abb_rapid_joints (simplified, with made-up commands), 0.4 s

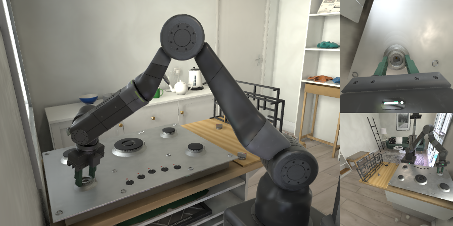R joints -63 46 76 -10 45 34, 417 506 71, 21 15 -97, 58 -82 0, 45. Torso joints 459. Base. Camera -372 528 519, 88 -38 -30, -40 -91 -4
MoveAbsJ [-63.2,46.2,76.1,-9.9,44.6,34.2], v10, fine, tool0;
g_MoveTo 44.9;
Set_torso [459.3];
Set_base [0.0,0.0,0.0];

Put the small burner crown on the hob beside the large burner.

MoveAbsJ [-63.2,46.2,76.0,-9.9,44.8,34.1], v10, fine, tool0;
g_MoveTo 59.3;
Set_base [-0.1,-0.1,0.0];
